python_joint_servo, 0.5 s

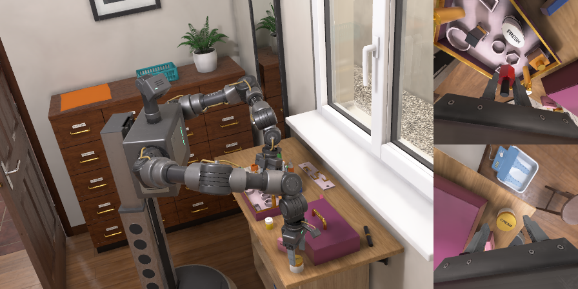R joints 111 40 -132 72 -67 23 -32, 595 -458 930, 0 0 -100, -44 -90 0, 72. L joints 105 1 -106 85 -59 30 51, 486 -59 967, -22 -27 -94, 77 -64 0, 30. Torso joints 707. Camera 603 -1687 2047, -16 87 -47, 98 10 -15
right.servo_j([1.935, 0.696, -2.311, 1.262, -1.171, 0.409, -0.566])
right.gripper.move(0.072)
left.servo_j([1.833, 0.014, -1.856, 1.479, -1.029, 0.528, 0.885])
left.gripper.move(0.030)
torso.move(0.707)

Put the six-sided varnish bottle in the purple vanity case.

right.servo_j([1.934, 0.697, -2.312, 1.261, -1.171, 0.410, -0.568])
left.servo_j([1.754, -0.041, -1.904, 1.384, -1.006, 0.487, 0.851])
left.gripper.move(0.000)
